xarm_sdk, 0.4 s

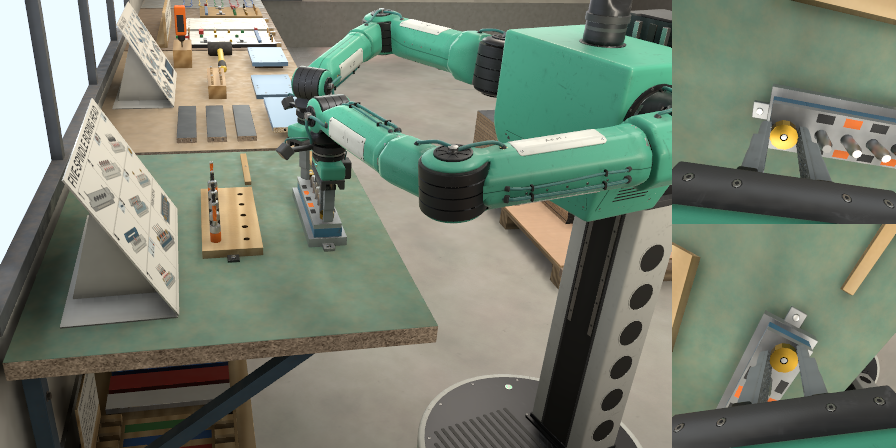R 443 -423 69, -1 0 -100, -91 -42 0, 29. L 496 -214 69, 0 0 -100, -23 -97 0, 29. Base. Camera 1015 910 675, -39 -80 -46, -91 42 4
right.set_servo_cartesian([442.5, -423.2, 68.5, 179.7, 0.2, -65.2])
right.set_gripper_position(222)
left.set_servo_cartesian([495.9, -213.9, 69.5, 179.9, -0.2, -13.2])
left.set_gripper_position(221)
base.move(0.0, 0.0, 0.0)

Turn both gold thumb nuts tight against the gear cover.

right.set_servo_cartesian([442.3, -424.6, 69.3, 179.8, -0.1, -116.0])
right.set_gripper_position(165)
left.set_servo_cartesian([495.4, -213.9, 70.4, 180.1, 0.1, -63.6])
left.set_gripper_position(165)
